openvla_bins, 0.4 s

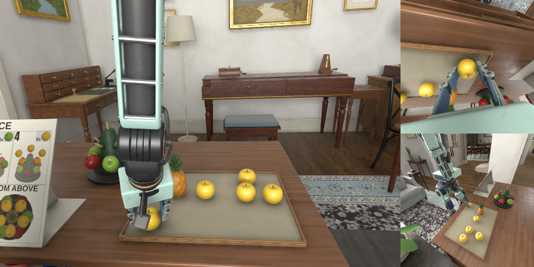R -121 198 593, -11 67 74, -94 16 -29, 50. Base. Camera 417, -5 -94 -33

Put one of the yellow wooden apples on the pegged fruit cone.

122 94 126 126 136 137 79 128 128 128
